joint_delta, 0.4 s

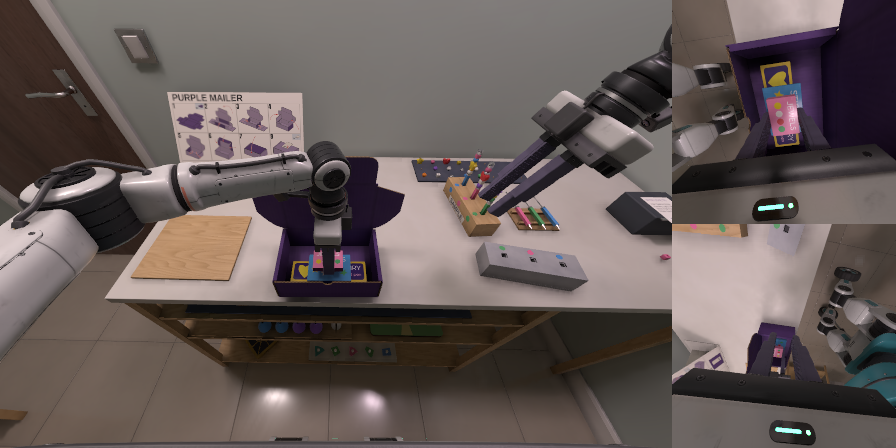R joints 84 63 -65 95 110 -96 -55, 460 -275 1040, 0 43 -90, -100 0 0, 29. L joints 79 13 -90 83 80 -88 -19, 467 17 848, 0 1 -100, 100 0 0, 48. Torso joints 359. Base. Head 0 48. Camera 149 0 1327, 67 0 -74, 0 -100 0

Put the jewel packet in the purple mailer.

R500500500499500500500500 L477498489488480521495515 B500500500 E499500
